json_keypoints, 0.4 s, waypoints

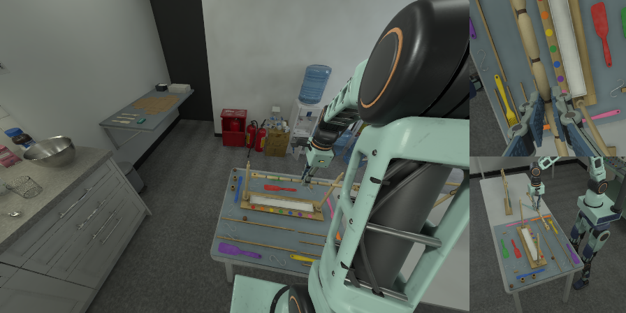R 456 -63 1096, 0 -1 -100, 100 1 0, 12. Base. Camera 1 149 1599, 73 13 -67, 17 -98 0
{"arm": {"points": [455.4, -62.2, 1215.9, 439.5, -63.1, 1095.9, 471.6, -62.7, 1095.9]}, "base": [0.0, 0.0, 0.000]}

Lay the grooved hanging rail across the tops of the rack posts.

{"arm": {"points": [523.8, -31.5, 1237.9, 514.2, -32.2, 1117.9, 534.2, -32.1, 1118.0]}, "base": [0.1, 0.0, 0.000]}
